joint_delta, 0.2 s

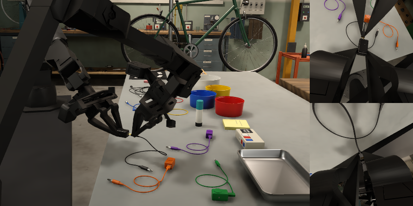R joints 39 31 81 36 83 -113, 332 -101 65, -51 34 -79, -60 -80 5, 7. L joints 75 29 88 -45 32 -112, 289 -71 58, 52 -46 -72, -64 -77 3, 17. Camera 198 -835 345, 23 94 -27, 97 -23 1

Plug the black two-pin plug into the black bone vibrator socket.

R501500501501497501496 L500501500501500500496
